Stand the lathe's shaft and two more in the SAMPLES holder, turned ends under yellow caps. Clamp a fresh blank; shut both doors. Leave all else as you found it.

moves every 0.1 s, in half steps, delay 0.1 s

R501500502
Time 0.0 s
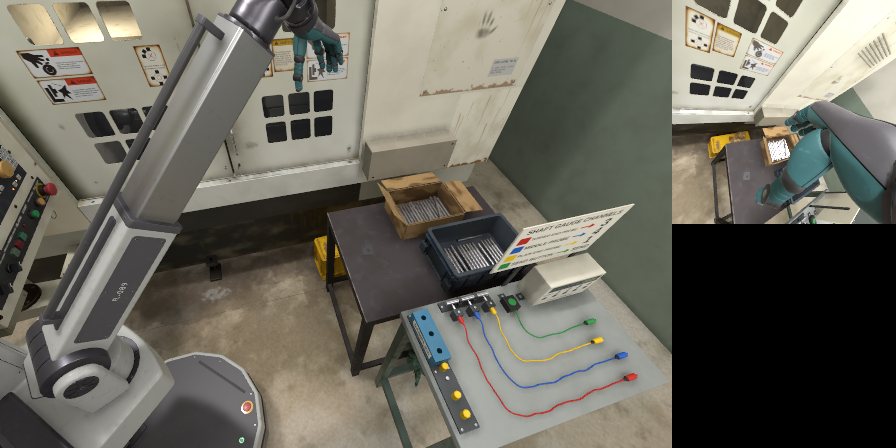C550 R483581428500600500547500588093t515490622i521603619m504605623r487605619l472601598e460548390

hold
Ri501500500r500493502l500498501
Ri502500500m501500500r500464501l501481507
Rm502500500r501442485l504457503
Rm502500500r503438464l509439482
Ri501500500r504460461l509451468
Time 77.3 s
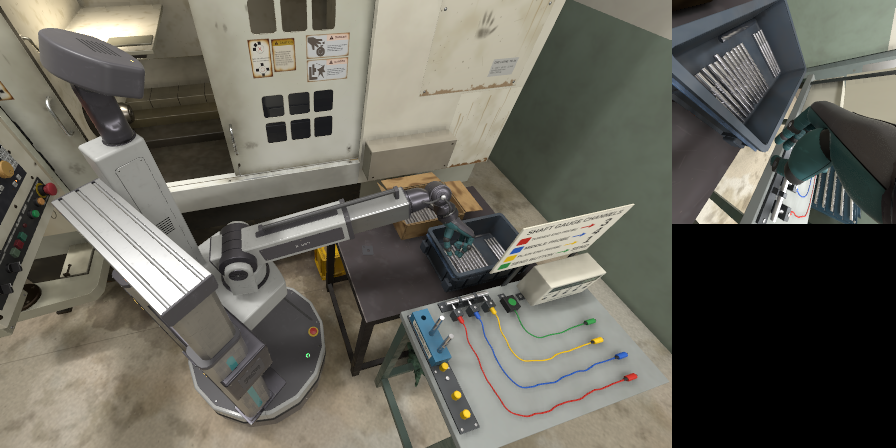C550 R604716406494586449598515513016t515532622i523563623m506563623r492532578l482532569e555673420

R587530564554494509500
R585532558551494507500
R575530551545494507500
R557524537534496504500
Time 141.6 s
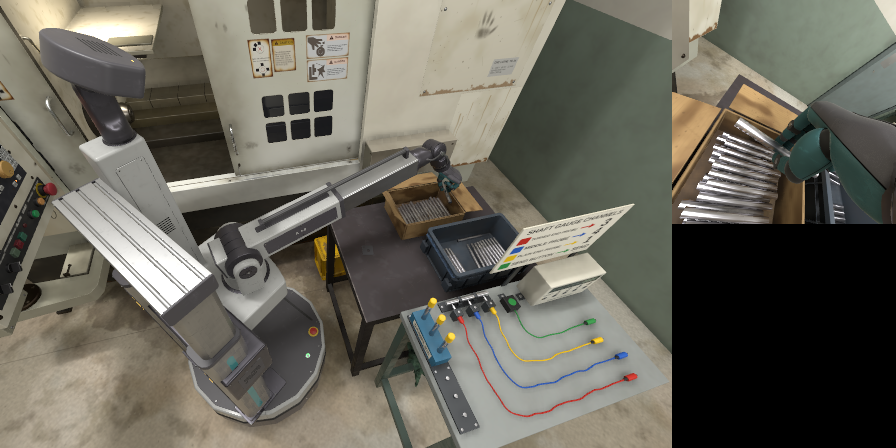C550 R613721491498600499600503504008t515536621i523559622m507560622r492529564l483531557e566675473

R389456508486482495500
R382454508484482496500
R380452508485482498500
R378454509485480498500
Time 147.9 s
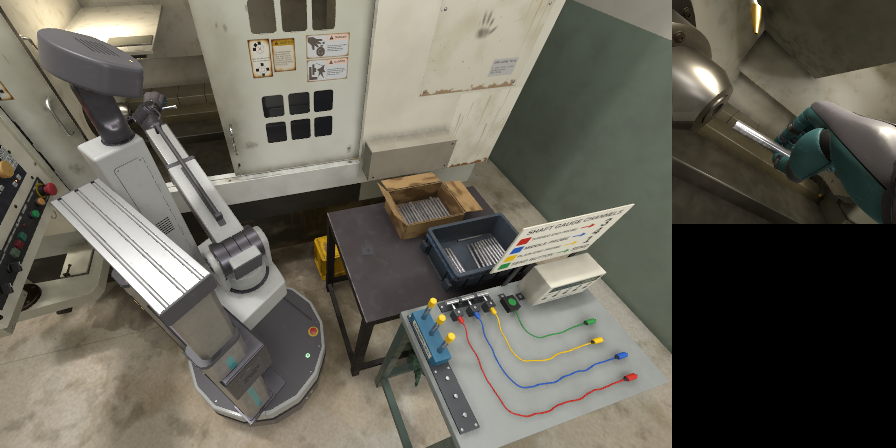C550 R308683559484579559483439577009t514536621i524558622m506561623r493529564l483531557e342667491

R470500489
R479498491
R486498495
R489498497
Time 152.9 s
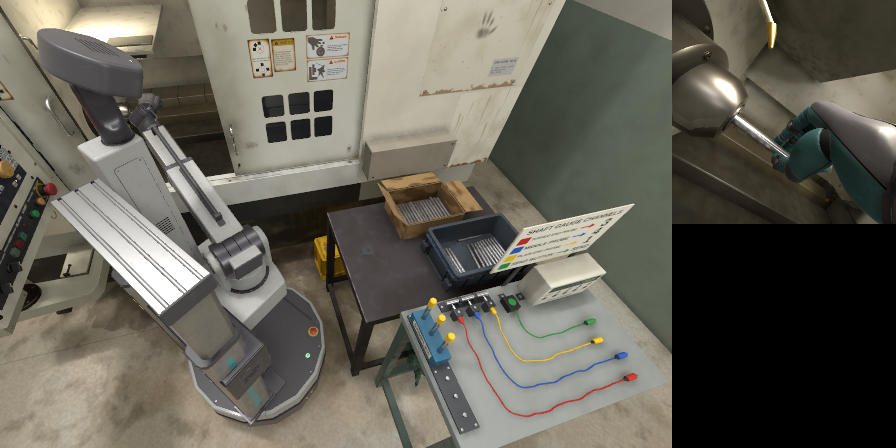C550 R303684557481579559479438576009t515535622i524559622m506559622r492530574l483531566e340668490

R474494494t502521491r500499496
R469496492501500498500r500499496l501499496
R466498490r500499496
R468498490
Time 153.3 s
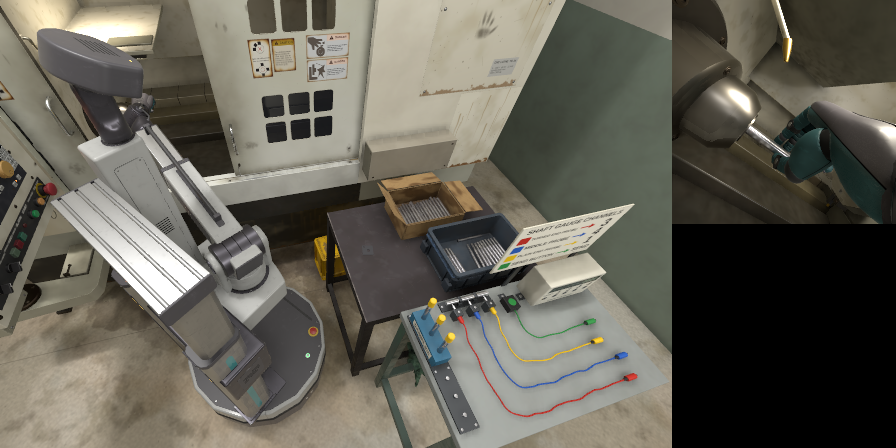C550 R297683555483579559477438575009t515535622i524558622m506559622r492529570l484530561e334667489

R478498493r500499496l500500498
R484498496
R489498497
R493498498r499500497l500501499
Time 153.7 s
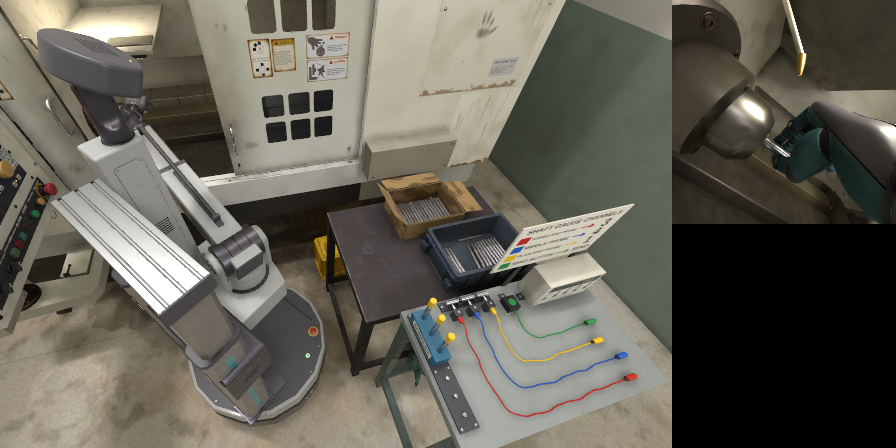C550 R292683554483579560477438575009t515535622i524558622m506559622r492528566l483530558e329667488

hold
hold
Rt502511496i499494499m500495498r500500499
Rt501500500i501500500m501500500r500500501l500499501
Rt500499500i500501500m500501500
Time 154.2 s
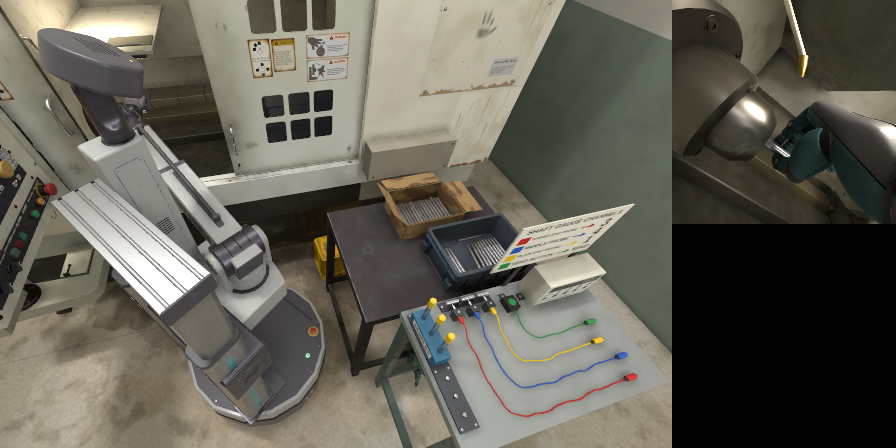C550 R292683554483579560477438575009t515535622i524559622m506559622r492528565l483531557e328667487

R500500500r500500501
Rt501500500i500502500m499501500
Rt501499500i500503500m500501500
Rt501495500i500506500m500506500l501500501
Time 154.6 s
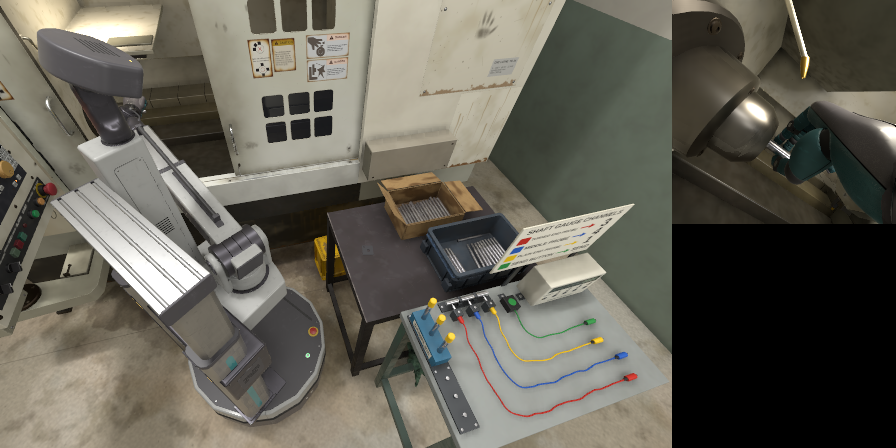C550 R291683553483579560477438575013t514533622i525561623m506561623r492528566l483530557e328667487

Rt500493500i500508500m500507500r500502505l500501505
Rt500495500i499506500m500506500r500501506
Rl500502509
Ri499500499r500501503l500501506
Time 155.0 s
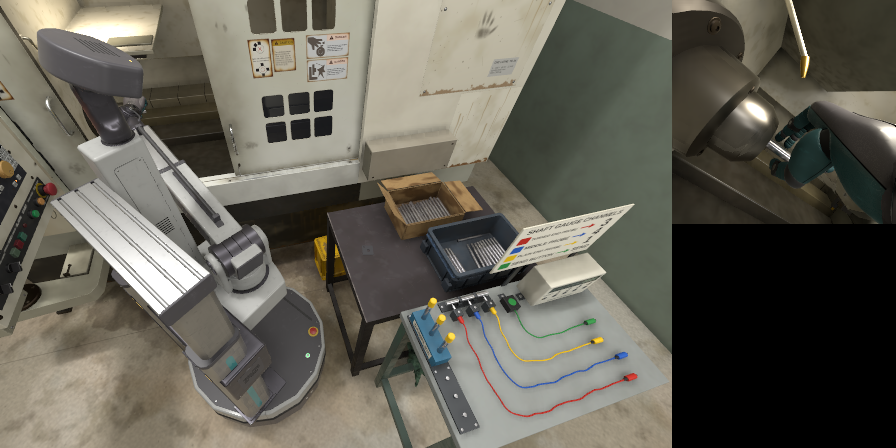C550 R291683553483579560477438575026t515527622i524568623m506567623r492529571l483531562e328667487

Rr499501503
R504496499r499501503l500501502
R508494498r499501503l500501502
R519484495l500501502
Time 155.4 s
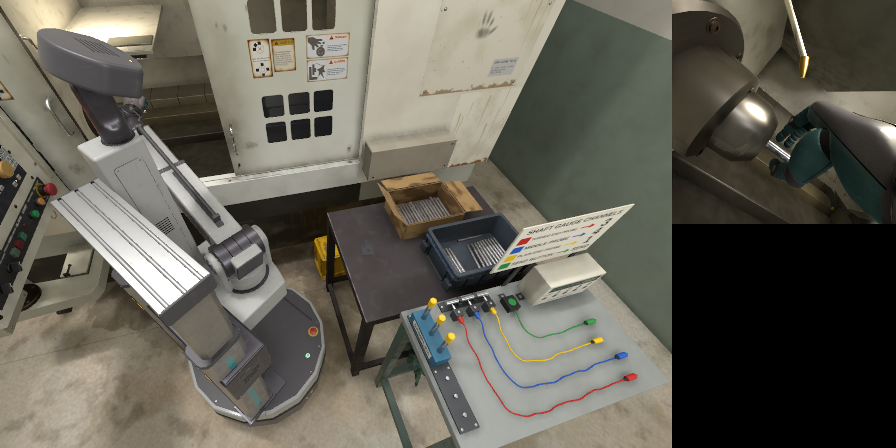C550 R291683553483579560477438575026t515527622i523568623m506568623r491530575l482532567e328667487

R536470489r500501502l500501502
R546466486l500501502
R546476494l500500502
R533488502
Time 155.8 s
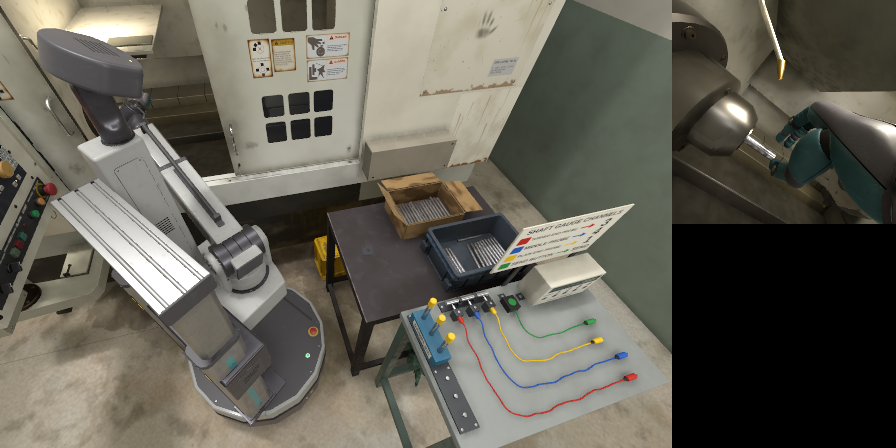C550 R299678551483578560477438575026t515527622i523568623m506568623r491531578l482533569e334663485

hold
R506498500l500500501
hold
hold
B498499500
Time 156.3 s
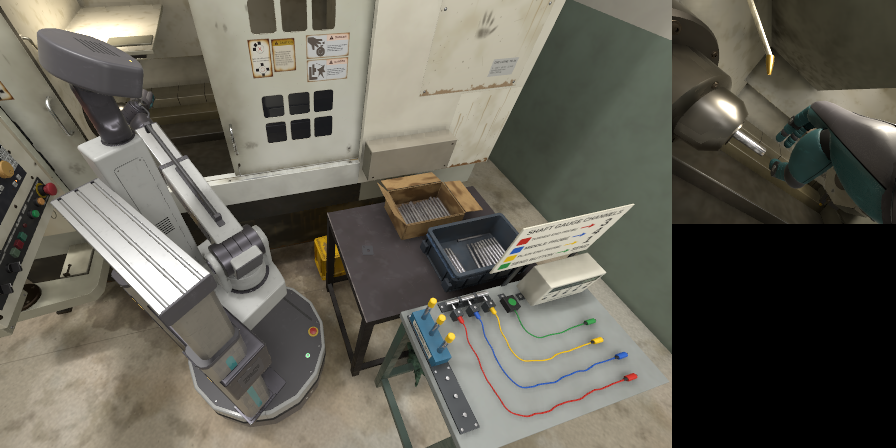C550 R302677551483579560477438575026t515527622i523568623m506568623r491531578l482532570e338662485

B494493500
B488484501
B481476501
B475469500
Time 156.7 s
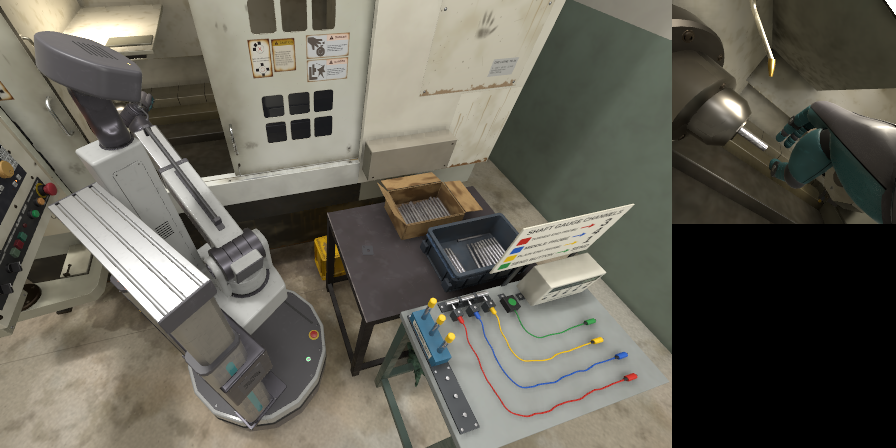C550 R303677546483579559477438575026t515527622i523568623m506568623r491531578l482532570e339662480

B470463500
B466457500
B462453500
B459449501
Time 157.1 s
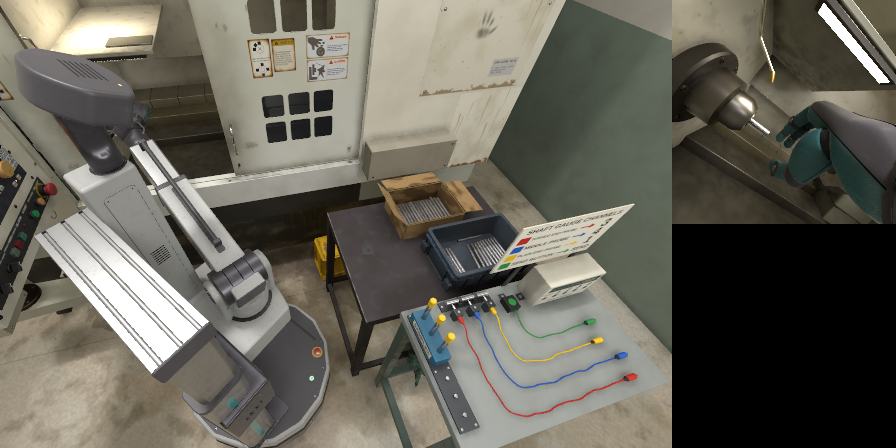C550 R308677524483579559477438575026t515527622i523568623m506568623r491531578l482532570e343662461

B458448501
B459448500
B459448500
B461451501
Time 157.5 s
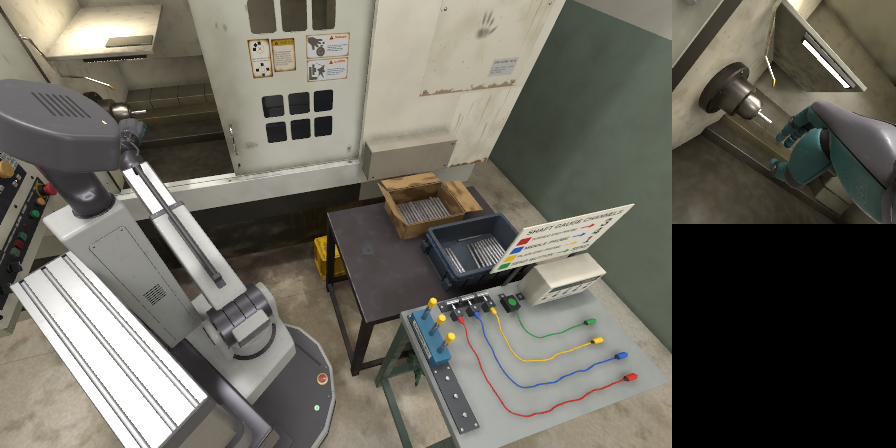C550 R315677496483579560477438575026t515527622i523568623m506568623r491531578l482532570e350662433

B464456501
B468460500
B473466500
B479474500
